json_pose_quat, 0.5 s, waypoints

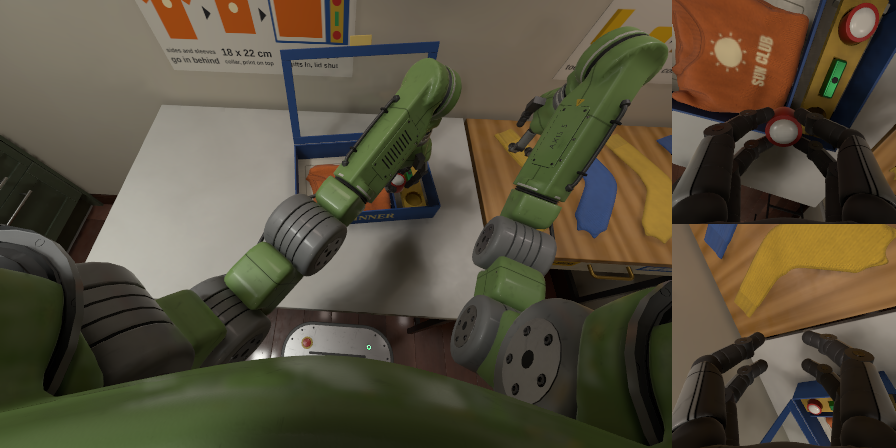R 597 -412 189, 35 -12 -93, -88 30 -37, 41, tips 18 -29 147, 18 28 147, -18 29 147, -18 -28 147. L 497 -121 123, 0 1 -100, 41 -91 -1, 21, tips 18 18 146, 18 -19 146, -18 -19 146, -18 18 146. Base. Camera 96 2 681, 44 3 -90, 7 -100 0
{"right": {"position": [0.597, -0.412, 0.189], "rotation": [0.110, -0.569, 0.800, -0.154], "gripper": 0.041, "thumb": [0.018, -0.029, 0.147], "index": [0.018, 0.028, 0.147], "middle": [-0.018, 0.029, 0.147], "ring": [-0.018, -0.028, 0.147]}, "left": {"position": [0.497, -0.121, 0.123], "rotation": [0.004, -0.978, -0.209, -0.001], "gripper": 0.021, "thumb": [0.018, 0.018, 0.146], "index": [0.018, -0.019, 0.146], "middle": [-0.018, -0.019, 0.146], "ring": [-0.018, 0.018, 0.146]}, "base": [0.000, 0.000, 0.000]}

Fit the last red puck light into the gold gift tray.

{"right": {"index": [0.018, 0.029, 0.147]}, "left": {"position": [0.499, -0.174, 0.108], "rotation": [0.002, -0.992, -0.129, 0.001], "gripper": 0.006, "thumb": [0.018, 0.008, 0.142], "index": [0.019, -0.004, 0.140], "middle": [-0.017, -0.005, 0.141], "ring": [-0.017, 0.003, 0.141]}}
